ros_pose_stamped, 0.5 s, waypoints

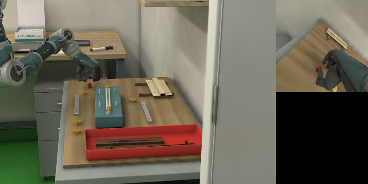R 415 64 35, -1 0 -100, 100 0 -1, 13, tips 17 27 106, 17 67 108, 7 43 74, -10 40 66, -21 39 59. Base. Camera 415 -1785 623, 10 94 -32, 99 -11 0
pose: {position: {x: 0.4147, y: 0.0644, z: 0.0352}, orientation: {x: -0.706, y: -0.708, z: 0.004, w: 0.001}}
gripper: {position: 0.0129}
thumb: {thumb_x: 0.0173, thumb_y: 0.0271, thumb_z: 0.1064}
index: {index_x: 0.0173, index_y: 0.0668, index_z: 0.1077}
middle: {middle_x: 0.0066, middle_y: 0.0433, middle_z: 0.0740}
ring: {ring_x: -0.0095, ring_y: 0.0402, ring_z: 0.0657}
little: {little_x: -0.0212, little_y: 0.0390, little_z: 0.0595}
base: {forward: 0.0000, left: 0.0000, turn_left: 0.000}

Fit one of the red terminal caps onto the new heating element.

pose: {position: {x: 0.4135, y: 0.0614, z: 0.0104}, orientation: {x: -0.706, y: -0.708, z: 0.004, w: 0.001}}
gripper: {position: 0.0127}
thumb: {thumb_x: 0.0173, thumb_y: 0.0273, thumb_z: 0.1064}
index: {index_x: 0.0170, index_y: 0.0668, index_z: 0.1076}
middle: {middle_x: 0.0066, middle_y: 0.0433, middle_z: 0.0741}
little: {little_x: -0.0214, little_y: 0.0395, little_z: 0.0594}
base: {forward: 0.0001, left: 0.0001, turn_left: 0.000}
